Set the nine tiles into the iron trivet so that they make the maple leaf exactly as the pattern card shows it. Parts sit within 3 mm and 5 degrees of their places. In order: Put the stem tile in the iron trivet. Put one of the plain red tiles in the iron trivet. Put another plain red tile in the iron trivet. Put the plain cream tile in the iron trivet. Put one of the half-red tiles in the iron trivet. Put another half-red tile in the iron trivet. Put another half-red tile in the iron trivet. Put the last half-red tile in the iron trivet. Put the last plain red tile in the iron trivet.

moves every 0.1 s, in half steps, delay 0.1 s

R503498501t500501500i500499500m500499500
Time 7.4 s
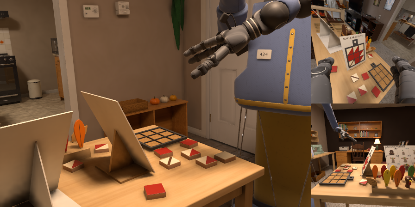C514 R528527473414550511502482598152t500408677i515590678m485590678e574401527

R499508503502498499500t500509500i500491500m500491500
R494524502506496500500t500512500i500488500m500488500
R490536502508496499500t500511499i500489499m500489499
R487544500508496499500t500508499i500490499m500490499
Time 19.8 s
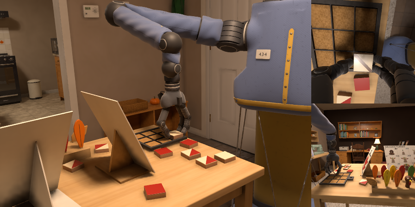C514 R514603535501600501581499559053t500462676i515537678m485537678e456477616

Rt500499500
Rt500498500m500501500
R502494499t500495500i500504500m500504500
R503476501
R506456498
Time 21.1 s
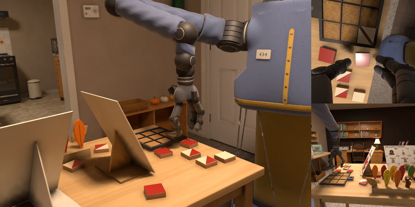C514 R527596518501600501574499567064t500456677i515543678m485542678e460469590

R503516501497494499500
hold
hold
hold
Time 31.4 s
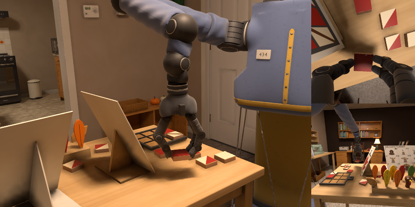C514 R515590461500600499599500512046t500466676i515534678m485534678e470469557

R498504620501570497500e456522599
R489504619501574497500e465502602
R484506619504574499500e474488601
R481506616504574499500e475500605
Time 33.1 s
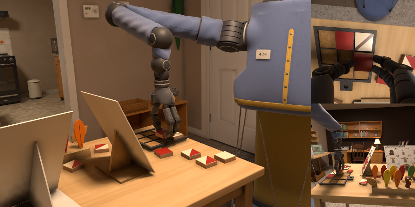C514 R503598526500600499560499420046t500466676i515534678m485534678e456478617

R500500500
R498506501502502499500
R498512501
R503514501
R503512501
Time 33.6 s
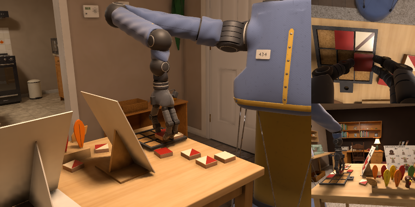C514 R502601526501600500559500419046t500466676i515534678m485534678e455479616

R503508501t500517496i500486497m500486497
R502506499t500506499i500495499m500495499
R504504499t500499500i500501500m500501500
Rt500498500i500502500m500502500
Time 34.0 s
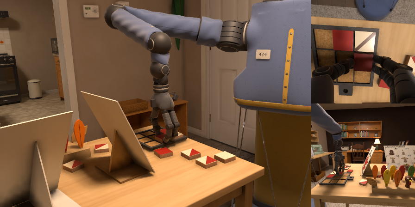C514 R502602526501600500559499419049t500464677i515535678m485535678e455480616

R503500501t500497500i500503500m500503500
Ri500503500m500504500
Ri500503500
Rm500503500
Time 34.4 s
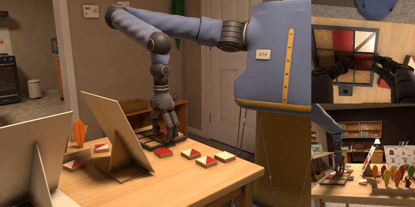C514 R502603527501600500559499419054t500462676i515539678m485538677e455481616

hold
R502496499t500496500i500503500m500506501
R502478499t500495500i500503500m500506501
R507456495i500503500m500503500e503482509
R525448482e506468487
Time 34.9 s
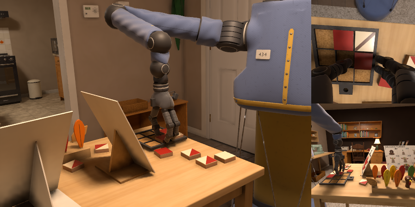C514 R503599526501600500559499419062t500457676i515541678m485543678e455479617

R547452466500502500500e509464454
R564468449t500499500e508470424
R573480439500502500500e510478407
R578490435500504500500e514482395
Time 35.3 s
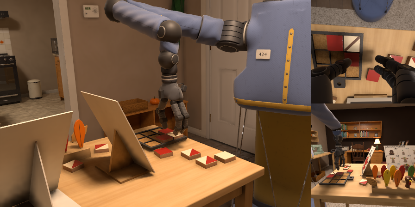C514 R516592515500600500558499418063t500456676i515542678m485543678e458471601

R581494436e519486395
R581496436e521490396
R581498436500502500500e523498395
R580500434e526498399
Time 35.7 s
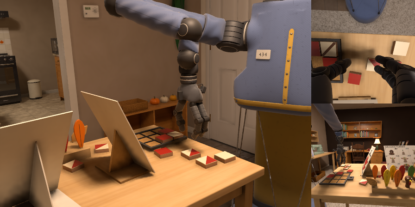C514 R533591501500600500556500417064t500456676i515542678m485543678e463467577

R579504437499502498500e530500403
R579504437e534502407
R578506439497502499500e537504410
R568518447498502501500
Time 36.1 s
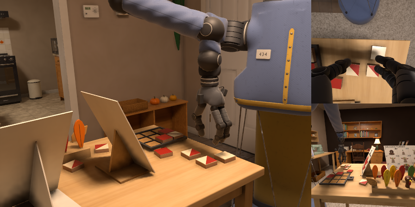C514 R549593488500600500555500417064t500456676i515542678m485543678e472467555

R553524459498504501500
R530530478
R512526493
R503516501
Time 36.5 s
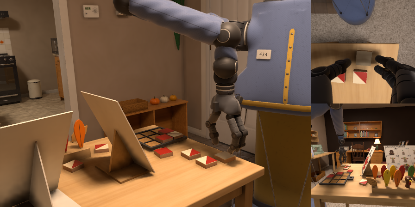C514 R554599484500600500554500416064t500456676i515542678m485543678e476471545

hold
hold
hold
R503506497500502500500
R502516495
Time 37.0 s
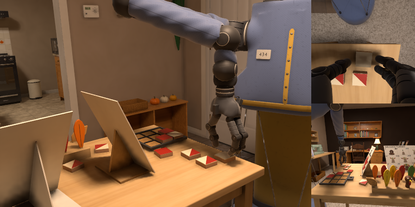C514 R554600484500600499553499415064t500456676i515542678m485543678e475472544

R502524495500502500500
R502524499t500504500i500496500m500496500
R503518501t500511500i500489500m500488500
R503512501t500506499i500495500m500495500
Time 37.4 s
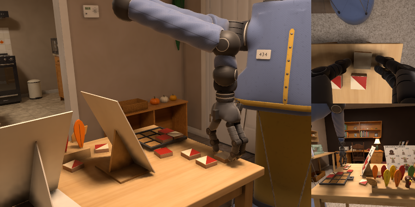C514 R554605483501600499553499415060t500458677i515541678m485541678e475476543

Rt500502500
Rt500503500i500498500m500498500
Rt500514497i500489498m500489498
Rt500524493i500482496m500481496
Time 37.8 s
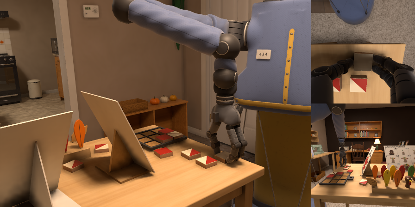C514 R554606483500600499553499415048t500464676i515535678m485535678e475477543

Rt500527491i500479494m500479494
hold
R503494501e498496505
R503476501t500525492i500480495m500480495e501482508
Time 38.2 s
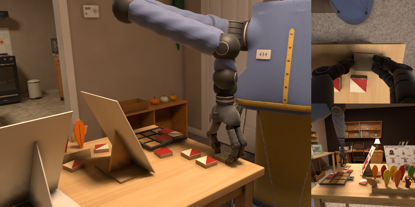C514 R554606483501600499553499415046t500466676i515534678m485534678e475476543

R499456503t500524492m500481495e495470521
R483444513i500481495e486468542
R462444529500498500500e474470567
R438456546e462478593
